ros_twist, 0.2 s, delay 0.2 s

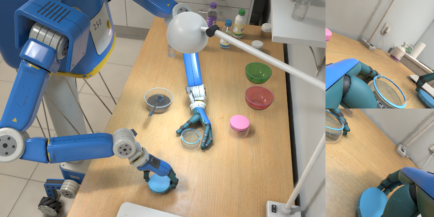R 416 -356 27, 0 0 -100, 100 0 0, 67, tips 15 7 125, 22 88 125, 4 89 125. L 491 -141 22, -41 -87 -26, -90 43 0, 96, tips 15 9 124, 21 -103 125, 4 -103 125. Camera 559 -956 1002, -15 69 -71, 98 22 0

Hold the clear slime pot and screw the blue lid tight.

right_twist: {linear: {x: 0.059, y: 0.159, z: 0.145}, angular: {x: 0.00, y: 0.00, z: 0.00}}
right_gripper: {position: 0.052}
right_thumb: {thumb_x: 0.000, thumb_y: -0.016, thumb_z: 0.005}
right_index: {index_x: -0.001, index_y: 0.007, index_z: 0.000}
right_middle: {middle_x: 0.004, middle_y: 0.006, middle_z: 0.002}
left_twist: {linear: {x: 0.000, y: 0.000, z: 0.000}, angular: {x: 0.00, y: 0.00, z: 0.00}}
left_gripper: {position: 0.096}
left_thumb: {thumb_x: 0.000, thumb_y: 0.000, thumb_z: 0.000}
left_index: {index_x: 0.000, index_y: 0.000, index_z: 0.000}
left_middle: {middle_x: 0.000, middle_y: 0.000, middle_z: 0.000}
